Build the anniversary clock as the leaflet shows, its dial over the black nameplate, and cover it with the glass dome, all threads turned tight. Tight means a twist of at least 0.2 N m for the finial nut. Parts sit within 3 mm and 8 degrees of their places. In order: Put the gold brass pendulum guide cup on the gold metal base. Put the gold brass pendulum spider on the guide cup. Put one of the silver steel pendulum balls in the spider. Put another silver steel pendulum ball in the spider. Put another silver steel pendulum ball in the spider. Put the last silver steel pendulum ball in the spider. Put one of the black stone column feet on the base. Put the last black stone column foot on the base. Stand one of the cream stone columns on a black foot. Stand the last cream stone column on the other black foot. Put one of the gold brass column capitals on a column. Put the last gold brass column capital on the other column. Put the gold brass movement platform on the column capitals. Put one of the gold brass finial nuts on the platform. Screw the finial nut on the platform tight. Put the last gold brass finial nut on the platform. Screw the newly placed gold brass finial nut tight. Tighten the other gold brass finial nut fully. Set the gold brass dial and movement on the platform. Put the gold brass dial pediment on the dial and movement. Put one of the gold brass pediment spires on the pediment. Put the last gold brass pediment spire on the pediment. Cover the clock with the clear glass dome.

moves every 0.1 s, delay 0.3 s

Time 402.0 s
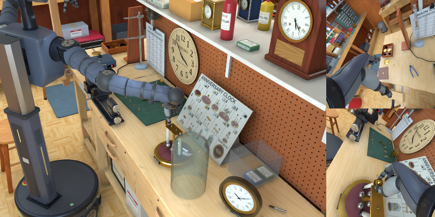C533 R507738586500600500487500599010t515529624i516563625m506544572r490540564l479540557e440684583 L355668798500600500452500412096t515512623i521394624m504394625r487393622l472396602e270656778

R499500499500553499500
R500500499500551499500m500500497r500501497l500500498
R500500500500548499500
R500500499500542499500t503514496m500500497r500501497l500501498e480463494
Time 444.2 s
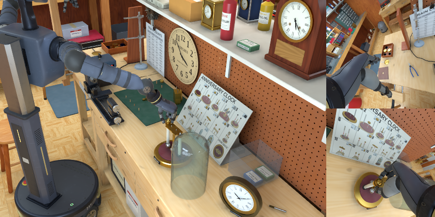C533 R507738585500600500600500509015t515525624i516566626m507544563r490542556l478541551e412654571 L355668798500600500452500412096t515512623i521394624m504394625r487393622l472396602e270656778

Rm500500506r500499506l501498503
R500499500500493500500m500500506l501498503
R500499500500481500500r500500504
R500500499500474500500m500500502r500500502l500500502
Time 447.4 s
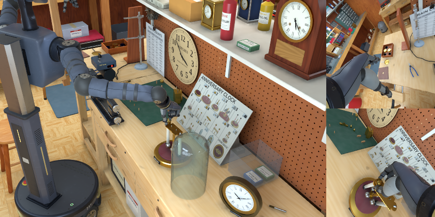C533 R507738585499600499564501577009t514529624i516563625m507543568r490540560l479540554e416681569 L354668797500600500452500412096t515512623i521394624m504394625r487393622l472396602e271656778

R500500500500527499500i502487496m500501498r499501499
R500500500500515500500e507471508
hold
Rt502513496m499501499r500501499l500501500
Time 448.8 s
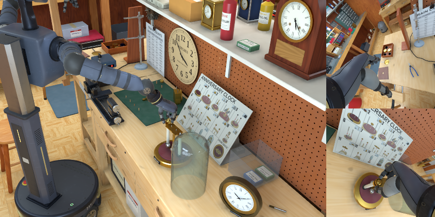C533 R507738585500600500599500514014t515526625i515566626m507544563r490541556l478541551e411657570 L355668798500600500452500412096t515512623i521394624m504394625r487393622l472396602e270656778

R500500500500482500500t500501500m499499507r500499507l501498506
R500500500501472500500m500499504
R500500500501467500500m500500502r500500504
R500500500500461500500m500500502r500500502l500500502
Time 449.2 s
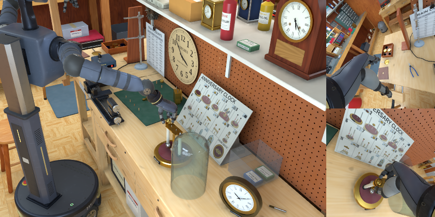C533 R507738585500600499598500521016t515524625i515568626m506543569r490541560l478540554e411659570 L355668798500600500452500412096t515512623i521394624m504394625r487393622l472396602e270656778

R500500501499455500500r500500502
R500500501500452500500m500501502
R500500501500451500500l500500501
R500500500499450500500
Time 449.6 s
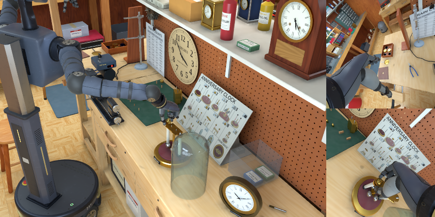C533 R507738585500600500573500569015t515525625i515568626m506542572r490540565l479539559e412678568 L355668797500600500452500412096t515512623i521394624m504394625r487393622l472396602e270656778

R499500500499455501500m500501501
R499499501499473501500
hold
hold
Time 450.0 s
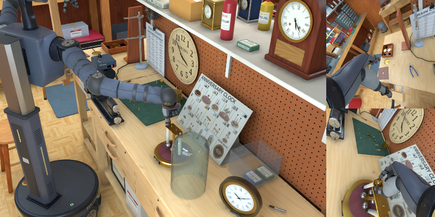C533 R507738586501600501507499600015t515525625i515568626m506543574r490540566l478539560e430684577 L355668797500600500452500412096t515512623i521394624m504394625r487393622l472396602e270656778

Rt500501500i500494500
hold
R501501500i500494500
Ri501494500
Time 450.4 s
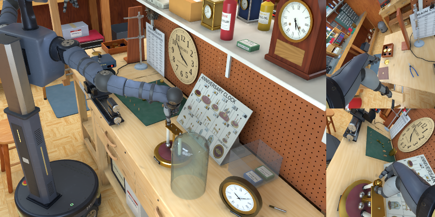C533 R506737586500600500492500600016t515525625i515568626m506544574r490540566l478539560e438684582 L354668798500600500452500412096t515512623i521394624m504394625r487393622l472396602e270656778

Rt500505499i500495499r500500499
Rt500510498i501491497m500500497r500500497l501501498
Rt501515496i502487495
Rm500500497r500500497l501500497
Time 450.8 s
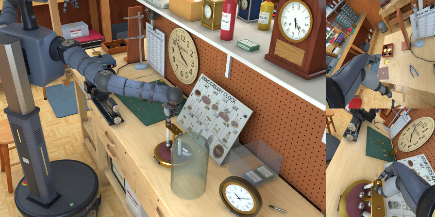C533 R507737586500600500492500600013t515525625i515563626m506544574r490540566l478539560e438683582 L355668798500600500452500412096t515512623i521394624m504394625r487393622l472396602e270656778

R500500500500505500500t502514497i502486496m500500497r500500497l500500497
R500500499500523500500m500500497r500500497e476498482
R500500499500542500500m500500497r500500497l500500498
R500500499500550499500m500500497r500500497l501501498
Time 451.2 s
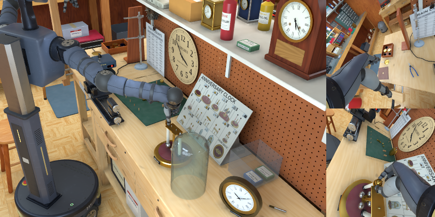C533 R507738586500600500493500600010t515528624i516562625m506544571r490540563l479539557e438683582 L355668798500600500452500412096t515512623i521394624m504394625r487393622l472396602e270656778

R500500499501551499500
R500500499501549499500m500500497r500501497l500501498
R500500499500546499500
R500500500500540499500m500500497l500500498
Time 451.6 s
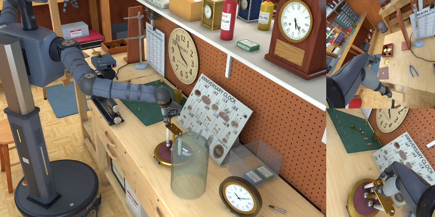C533 R507738586500600499552501586010t515528625i515562626m507544568r490540559l479540554e423682572 L354668798500600500452500412096t515512623i521394624m504394625r487393622l472396602e271656778

R499500499500534499500
R500500499500531500500m500501498r499501499l500501499e506446511
R500500500500523500500
R499500500500511499500
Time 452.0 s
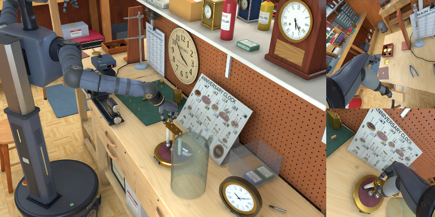C533 R507738585500600499593500537010t515528625i515562626m507544565r490541557l479541552e409671567 L355668798500600500452500412096t515512623i521394624m504394625r487393622l472396602e271656778

Rm500500499r500502499
hold
hold
Rt500506498i501493498r500499500
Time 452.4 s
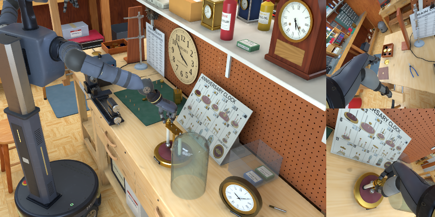C533 R507738585501600500599499510010t515528625i515563626m507545563r490542556l478542551e412654572 L355668798500600500452500412096t515512623i521394624m504394625r487393622l472396602e270656778

Rt499500500i500499500m500500501
Rt500498500i500501500
Rt500497500i500503500
Rt500496500i500503500
R500500500i500506499m500500502r500499502l500499501
Rt500499500i500504499m500498504r500499504l500500503
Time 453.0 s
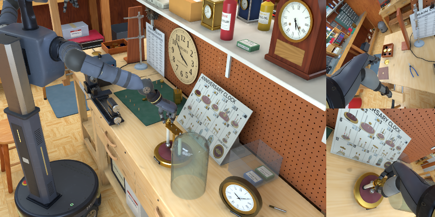C533 R507738585501600500599500510013t515527625i515564626m507545563r490542556l478542551e412654572 L355668798500600500452500412096t515512623i521394624m504394625r487393622l472396602e270656778

Rt500501500i500502500m500499503l500499504
Ri500499500m499499507r500499506
Rm499500506l501497504
R500500500500493501500m500500506r500500504l501498503
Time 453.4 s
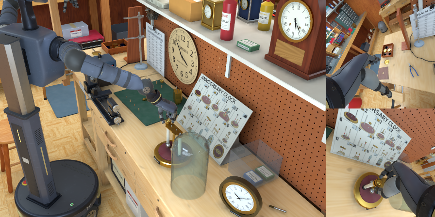C533 R507738585500600500599500510018t515524625i515569625m507545565r490541558l478541552e412654572 L355668798500600500452500412096t515512623i521394624m504394625r487393622l472396602e270656778

R500500500500481501500m500500502r500500502l501499503
R500500500500473500500m500500502r500500502
R500500500501469500500r500500502
R500500500500462500500l500500501
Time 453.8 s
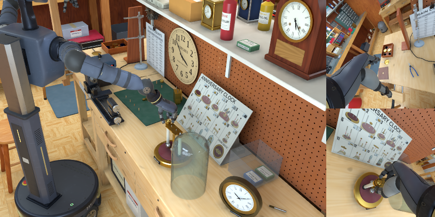C533 R507738585500600499599500515016t515525625i515569626m506543572r490540564l479539557e411656571 L355668798500600500452500412096t515512623i521394624m504394625r487393622l472396602e270656778

R500500501500456500500
R500500501500452500500
R500500500500449500500
R500500500499449500500
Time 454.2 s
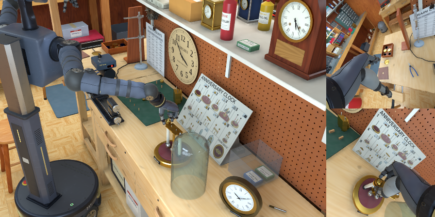C533 R507738585500600500576500565016t515525625i515569626m506543574r490540566l479539559e414680569 L354668797500600500452500412096t515512623i521394624m504394625r487393622l472396602e270656778

R500500500499451500500
R499500500499468501500
hold
R498500499499498501500
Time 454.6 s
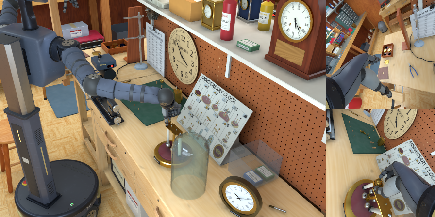C533 R507738586501600500519499598016t515525625i515569626m506543574r490540566l479539559e429684576 L355668797500600500452500412096t515512623i521394624m504394625r487393622l472396602e270656778

Rt500504500i500496500
R500500499t500506500i500495500
Ri500495500
Rt500500499i500494500
